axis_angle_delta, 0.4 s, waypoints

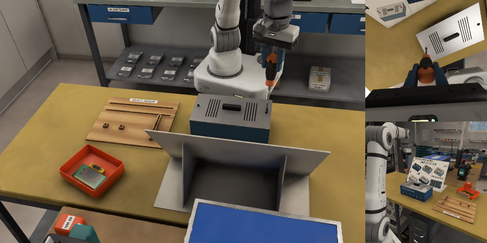R 461 320 1151, 1 1 -100, -9 -100 -1, 31. Camera 1295 542 1712, -62 -40 -67, -49 87 -7

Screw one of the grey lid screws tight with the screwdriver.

position: 0.0 0.0 0.0; rotation: 0.00 0.00 1.00 56.3; gripper: 0.0
